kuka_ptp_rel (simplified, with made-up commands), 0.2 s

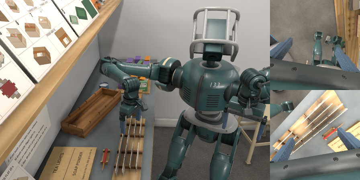R joints 108 56 -93 119 -78 96 -27, 389 -221 214, 3 -3 -100, 100 1 3, 110. L joints -14 134 41 114 136 -88 45, 340 241 343, 0 0 -100, 0 -100 0, 110. Torso joints 336. Base. Camera 1158 356 943, -71 -50 -49, -57 82 -3

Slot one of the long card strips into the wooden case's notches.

R: PTP_REL {A1 -0.37, A2 6.03, A3 -0.63, A4 3.66, A5 -1.00, A6 -0.05, A7 14.02}
